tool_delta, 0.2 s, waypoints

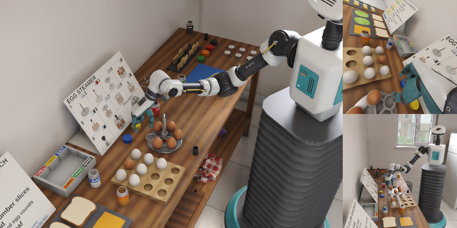R -135 1145 1189, 7 99 -14, -93 1 -36, 33, tips 15 13 124, 15 80 126, 7 43 74, -10 40 66, -22 39 59. Base. Camera 1268, -1 67 74, 100 1 0

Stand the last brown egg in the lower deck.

R528543499496515514499t500500500i500500500m500500500r500500499l500500500 B500500500
